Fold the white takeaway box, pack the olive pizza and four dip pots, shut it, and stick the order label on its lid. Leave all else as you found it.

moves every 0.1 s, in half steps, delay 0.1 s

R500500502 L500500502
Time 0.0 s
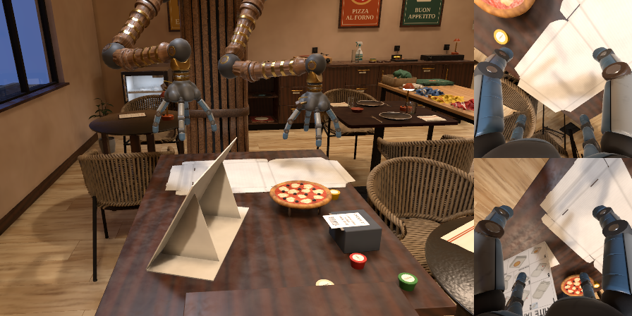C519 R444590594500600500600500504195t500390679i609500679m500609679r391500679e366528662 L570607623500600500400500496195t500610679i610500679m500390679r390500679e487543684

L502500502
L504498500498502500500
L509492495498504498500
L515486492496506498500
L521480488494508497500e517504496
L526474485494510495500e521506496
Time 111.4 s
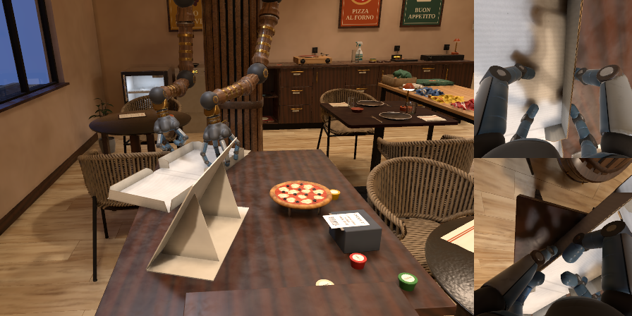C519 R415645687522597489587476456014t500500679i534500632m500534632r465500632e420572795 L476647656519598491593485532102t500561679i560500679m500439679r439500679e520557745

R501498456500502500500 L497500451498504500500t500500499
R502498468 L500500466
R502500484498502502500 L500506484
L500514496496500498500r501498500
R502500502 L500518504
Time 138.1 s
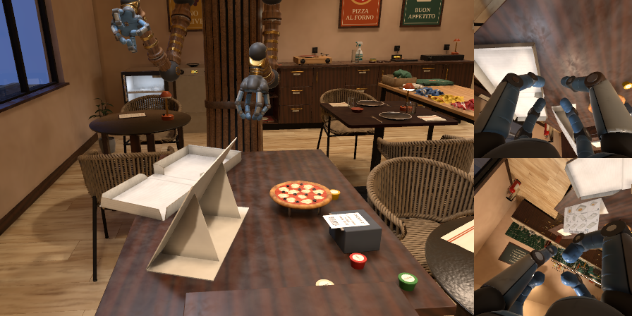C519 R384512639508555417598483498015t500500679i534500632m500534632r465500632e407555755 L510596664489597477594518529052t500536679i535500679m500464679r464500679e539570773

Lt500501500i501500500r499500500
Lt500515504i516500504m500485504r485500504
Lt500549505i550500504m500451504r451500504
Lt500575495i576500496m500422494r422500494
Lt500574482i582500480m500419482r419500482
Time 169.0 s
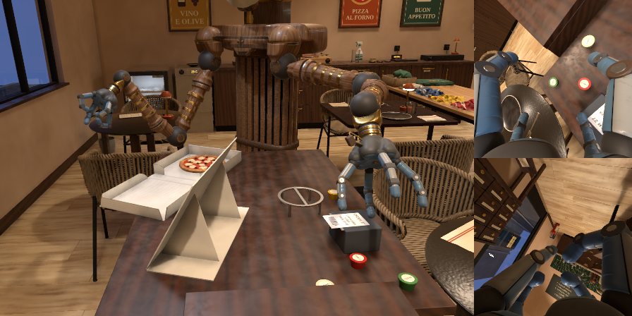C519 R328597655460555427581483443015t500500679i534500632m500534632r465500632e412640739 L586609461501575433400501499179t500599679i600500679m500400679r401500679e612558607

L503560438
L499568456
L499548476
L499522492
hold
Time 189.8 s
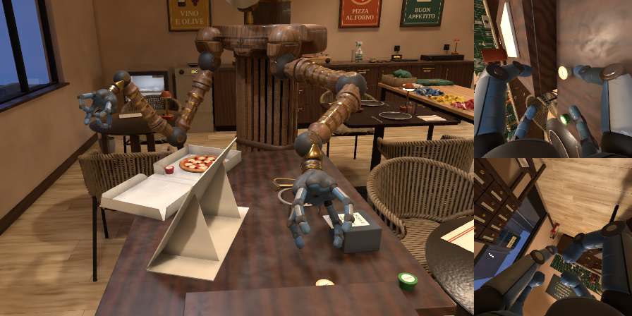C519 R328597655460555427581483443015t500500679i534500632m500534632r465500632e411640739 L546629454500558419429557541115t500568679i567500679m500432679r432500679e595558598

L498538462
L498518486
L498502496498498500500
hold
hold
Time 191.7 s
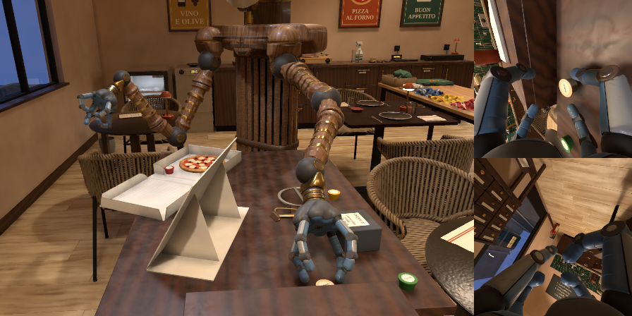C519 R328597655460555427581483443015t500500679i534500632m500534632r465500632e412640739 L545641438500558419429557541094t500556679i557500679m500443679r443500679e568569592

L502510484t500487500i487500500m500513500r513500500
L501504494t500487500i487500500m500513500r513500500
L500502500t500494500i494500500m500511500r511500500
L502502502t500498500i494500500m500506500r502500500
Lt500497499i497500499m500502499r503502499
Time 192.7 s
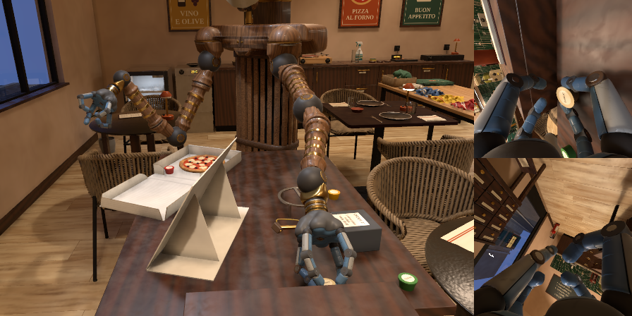C519 R328597656460555427581483443015t500500679i534500632m500534632r465500632e412640739 L545644435500558418429558540046t500535677i529500675m500469675r464497677e559573591

Lt500494498i498500500r507505498
Lm500501500r507506498
L500498504m500501500
hold
Lt500496499i502500501m500498501r505506498
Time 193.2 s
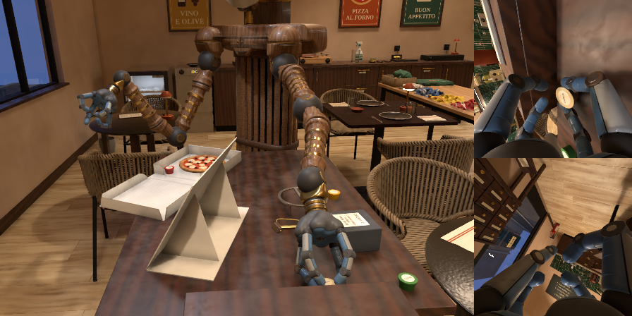C519 R328597656460555427581483443015t500500679i534500632m500534632r465500632e412640739 L545644435500558418429558540043t500535677i527500675m500472674r464497677e559573591

Lt500497500i503500502m500497502r504506499
Lt500498500i504500502m500496502r503506500
Li504500502m500496502r502505500
Lt500498499i504500501m500496501r501504499
Lt500499499i504500501m500496501r501503499
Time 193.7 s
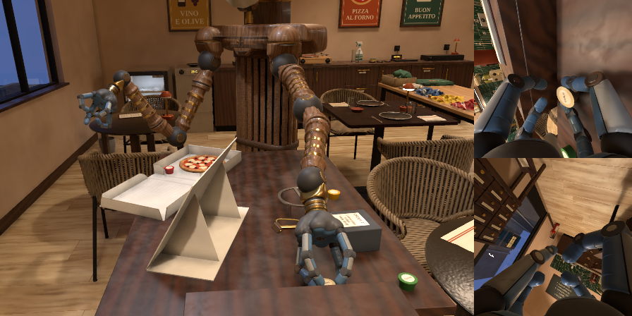C519 R328597656460555427581483443015t500500679i534500632m500534632r465500632e412640739 L545644435500558418429558540049t500536679i531500677m500468677r462499679e559573591

Li504500501m500496501r501502500
L499496506t500499500i504500501m500496501r500501500
L499486508t500498499i499500500m500501500r504501499
L498478514t500496498i496500498m500504498r508501497
L489478529t500495498i495500498m500505498e562462501
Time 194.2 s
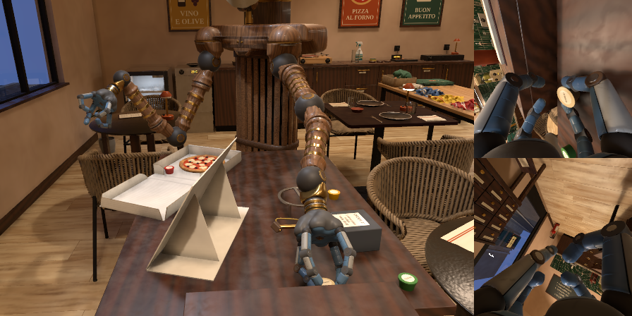C519 R328597655460555427581483443015t500500679i534500632m500534632r465500632e412640739 L545642436501557418429558540051t500536678i534500677m500465677r462499678e564571591

L477480542m500504499r507502498e568458504
L475482547t500495499i496500499m500504499r507504498e562466507
L473480559i498500500m500502500
L472478573502502500500t500497499i500500501m500499500r505504498
L478478584504502500500t500498499i503500501m500497501r503504499e572468518
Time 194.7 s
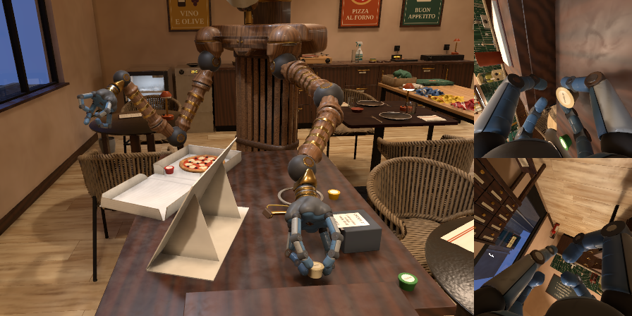C519 R328597655460555427581483443015t500500679i534500632m500534632r465500632e412640739 L538637448501557418429558540046t500535678i529500676m500470676r463498678e585561594

L488484589506502501500t500499500i504500502m500496502r501504500
L492488592508502501500t500499500i504500501m500496502r500504500
L494492592508502501500t500499500i504500501m500496501r500503500e558478523
L494488592508502499500t500499500e554474524
L496488592508502499500i502500501r501501500e550476524
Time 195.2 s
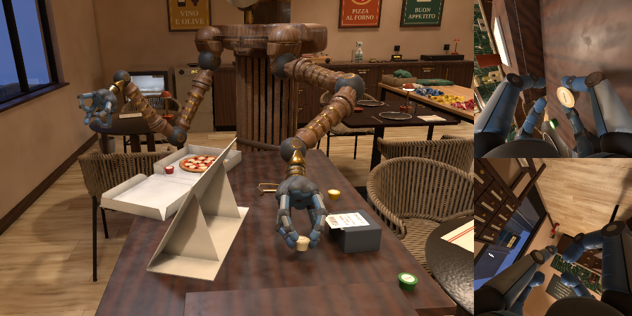C519 R328597655460555427581483443015t500500679i534500632m500534632r465500632e412640739 L535633472499561421430556544052t500536679i534500678m500464678r461500679e603554602

L496490592508502501500i502500501m500498501e547478525
L496490592508502501500t500500499e543476525
L496488590506502499500e540478525
L497492584506502499500e534482522
L497492560506500501500t500498500i499500500m500501500r502501499
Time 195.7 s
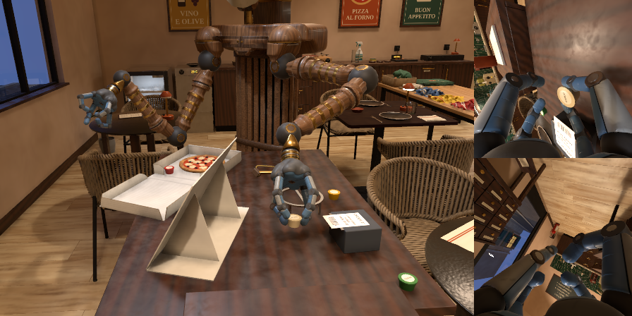C519 R328597656460555427581483443015t500500679i534500632m500534632r465500632e412640739 L534630497498565424431554548055t500537679i536500679m500462679r460500679e615549609

L498498532t500496499i496500498m500505498r506501498
L497500512t500495499i494500498m500506498r507501498
Lt500497499i497500499m500503499r505501498
Lr504502499
L502498502t500499500i502500501m500498501r502503500
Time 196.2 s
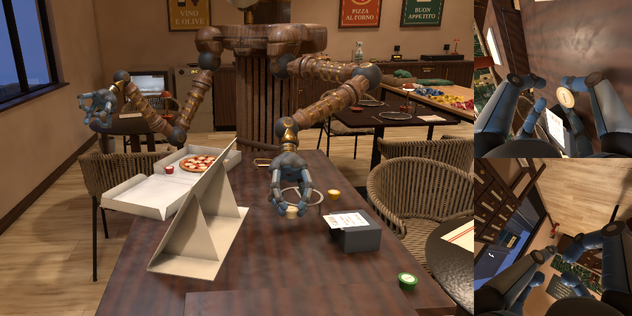C519 R328597655460555427581483443015t500500679i534500632m500534632r465500632e412640739 L533629503498567426430552549049t500536679i532500677m500467677r462498678e617548610

Li503500501m500497501r501503500
hold
L500500502t500499499r501502499
L500500500i502500500m500498500
hold
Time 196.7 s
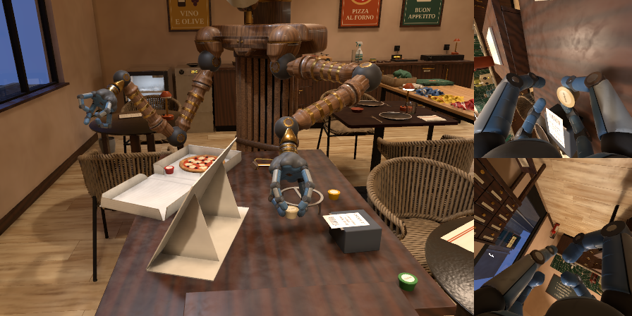C519 R328597656460555427581483443015t500500679i534500632m500534632r465500632e412640739 L533629503498567426430552549053t500536679i534500678m500464678r461499679e617548610

L500500502t500499500r502501500
Lt500498500i498500500m500502500r504501499
Lt500495499i495500499m500505499r507501498
L500496514500506498500t500495498i494500498m500506498r508501497
L499484544502520498500t500495498
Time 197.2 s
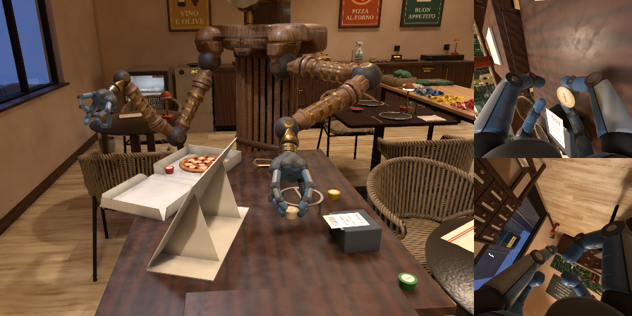C519 R328597655460555427581483443015t500500679i534500632m500534632r465500632e412640739 L533629503497567426431552550050t500535679i533500678m500466678r462499679e617548611

L498470570504530500500t500495498i496500499m500503499r508503498e552454542
Re500500500 L497466582504536500500r507504498e553440548
L494470586504538498500e547438548
L488476585502538500500e539440545
L480486588504536500500r506505498
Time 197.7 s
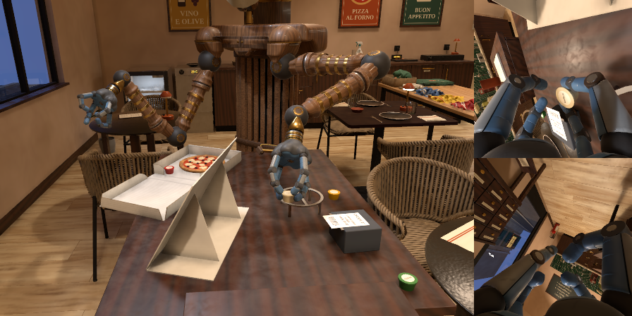C519 R328597656460555427581483443015t500500679i534500632m500534632r465500632e412640739 L531622522477569431449552569045t500534678i528500676m500470676r463497678e631534623

L470492589504536498500
L461500592504538498500e513460524
L455506594504538500500e502464514
L453506593502536500500e501464510
L453506595502536498500e494464503
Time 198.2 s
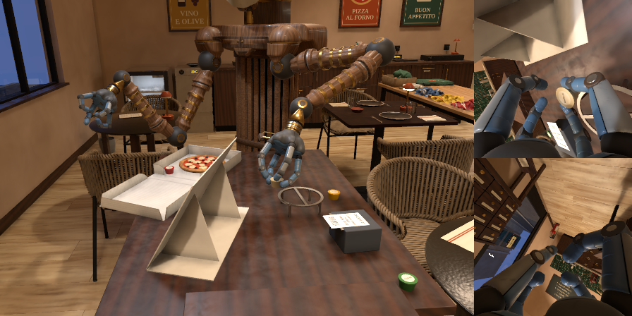C519 R328597656460555427581483443015t500500679i534500632m500534632r465500632e412640739 L520621547456570444476551583045t500534678i528500676m500470676r463498678e634525629

L451508595502536498500e486464496
L447508593502536498500
L446510590504536498500
L440508584504532500500
L433508579502530500500e464486466
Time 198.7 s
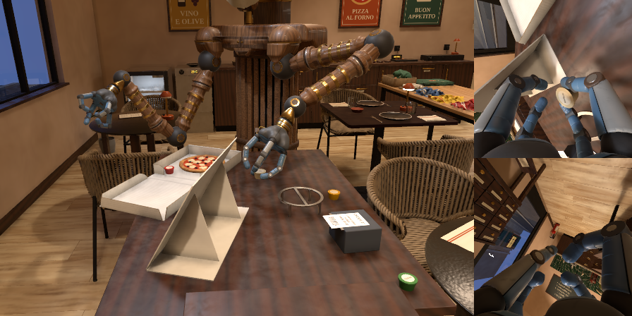C519 R328597656460555427581483443015t500500679i534500632m500534632r465500632e412640739 L506623572442572462504550587045t500534678i528500676m500470676r463498678e630518627

L427510574502528498500e451490454
L424510572502528498500e443496449
L422510572500528500500r506506498e443500449
L424508572500526500500e439504451
L424506570500526498500e435506450
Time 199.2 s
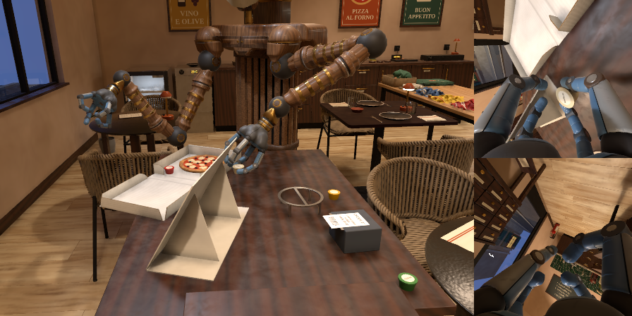C519 R328597656460555427581483443015t500500679i534500632m500534632r465500632e412640739 L485626592435572478527549583045t500535678i528500676m500470676r463498678e616519614

L422506570500524500500e431510450
L420506567500522500500e431518450
L420506567500520502500e431532454
L418504565498516502500
L418502565498514504500
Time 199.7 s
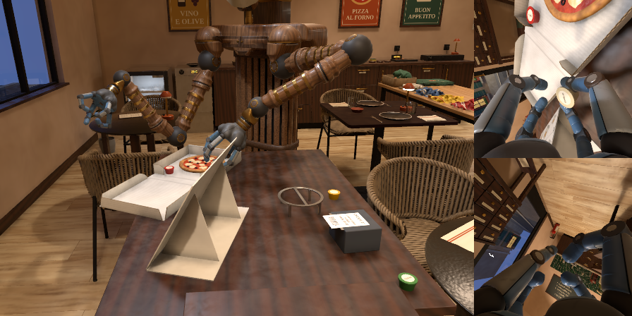C519 R328597656460555427581483443015t500500679i534500632m500534632r465500632e412640739 L462628610431572492543549575045t500535678i528500676m500470676r463498679e598526600

L416500565498512504500e422554461
L416502563496512504500e416548462
L416502563496512504500e409546468
L419504561496512504500e408548474
L423512558498512504500e414546478
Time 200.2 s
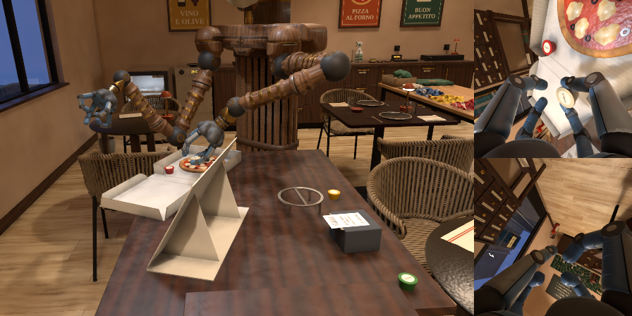C519 R328597656460555427581483443015t500500679i534500632m500534632r465500632e412640739 L436628629429570498551553567045t500535678i528500676m500470676r463498679e574540591

L430524551498510504500e415550484
L439542539498506504500
L455556525498504502500
L478554514
L498546504
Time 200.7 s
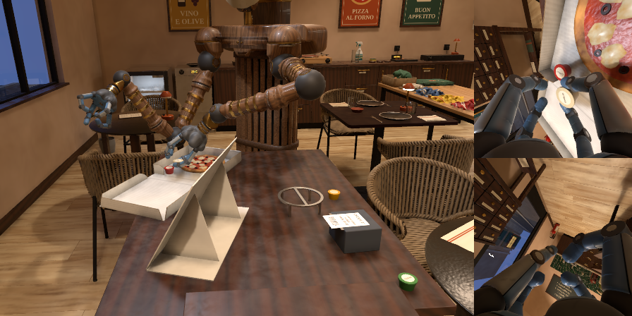C519 R328597656460555427581483443015t500500679i534500632m500534632r465500632e411640739 L422638638428569502554555563045t500535678i528500676m500470676r463498679e558556588

L502532500e500528504
L502522500e500514502
Le502506500
hold
hold
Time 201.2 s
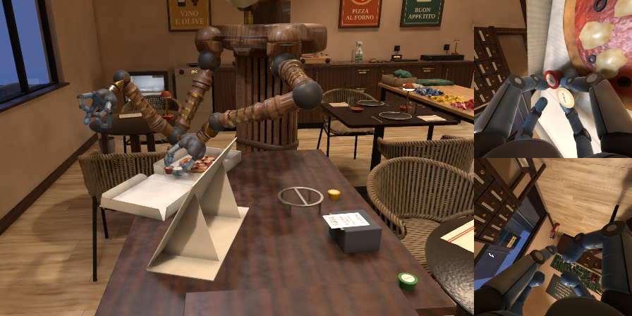C519 R328597656460555427581483443015t500500679i534500632m500534632r465500632e412640739 L422644638428569502554555563045t500535678i528500676m500470676r463498679e558561589

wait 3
L502502500
hold
hold
L502502502r506504498
Lt500498499r503502499
Lt500501500r499500500
L500498502i501500500m500499500
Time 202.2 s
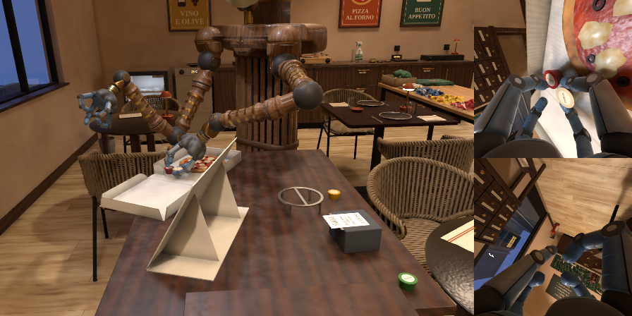C519 R328597656460555427581483443015t500500679i534500632m500534632r465500632e412640739 L422645638428569501554555563046t500535678i528500676m500470676r463498679e558561589

L500490502t500502500i502500500m500498500r498501500
L500482502t500502500i503500500m500497500r498501500
L502466500t500504500i505500500m500495500r496501500e498464496
L504450498t500510500i514500502m500488502r491501500e501444494
L519444490500498500500t500514500i520500502m500482502r486501500e516438498
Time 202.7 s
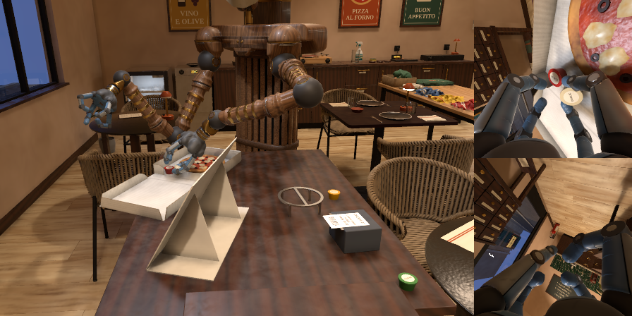C519 R328597656460555427581483443015t500500679i534500632m500534632r465500632e412640739 L422638637427569501554555563054t500539679i532500676m500466676r459498679e558553588

L537446478502496498500t500517500i523500502m500478502r483501500
L557462462502492498500t500517500i522500501m500478501r482501500
L572480452502490498500t500516500i519500501m500481501r484501500e583452513
L583492445504490498500r490501500
L585498443504488496500i507500500r495500500
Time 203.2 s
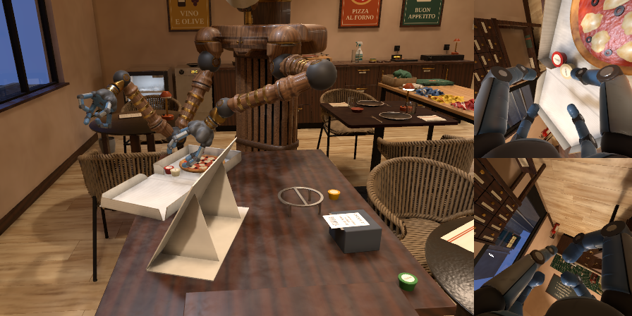C519 R328597656460555427581483443015t500500679i534500632m500534632r465500632e412640739 L436628628429570498550554568109t500565679i563500679m500436679r435500679e577539591

L587500441502488496500e589452530
L587500441502488496500
L587500441504488496500
L585500439504488496500
L586498437502486496500e564446543
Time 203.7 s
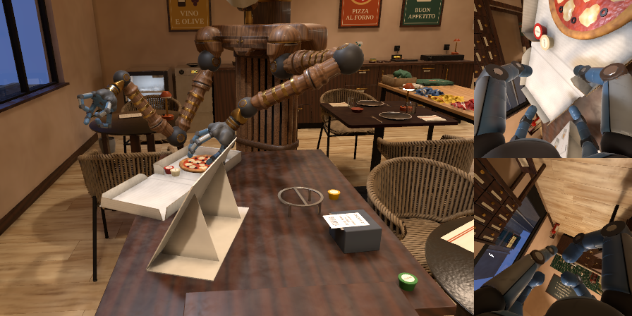C519 R328597656460555427581483443015t500500679i534500632m500534632r465500632e412640739 L460628611431572492544550575115t500568679i568500679m500433679r432500679e601526602

L583496439500482498500e561456545
L582494437500478500500
L580494434500476500500
L578494434500474500500
L578494434500474500500e555490546
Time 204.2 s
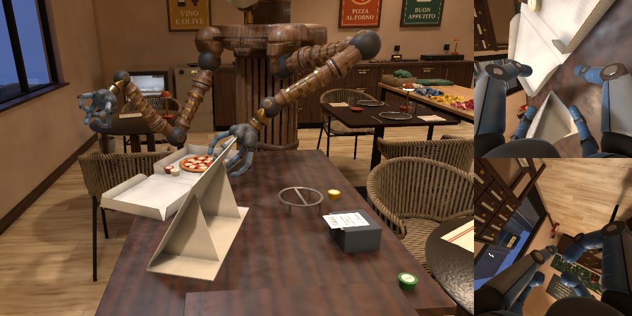C519 R328597656460555427581483443015t500500679i534500632m500534632r465500632e412640739 L483626593434573480529548583116t500568679i568500679m500433679r432500679e618519616

L578492432498474500500e549490546
L576492430498474500500e545494543
L572492430498472502500e540502539
L569492425498470502500e536510534
L561494420498468502500e528522523
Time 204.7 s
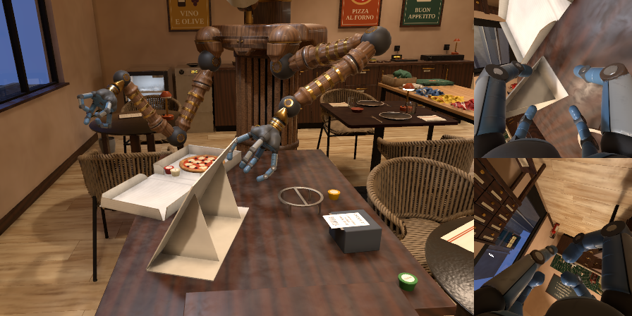C519 R328597656460555427581483443015t500500679i534500632m500534632r465500632e412640739 L504624573441572464506549587116t500568679i568500679m500433679r432500679e630517627

L551494421498468500500e519528512
L529496453498480500500e511522505
L510500487
hold
hold
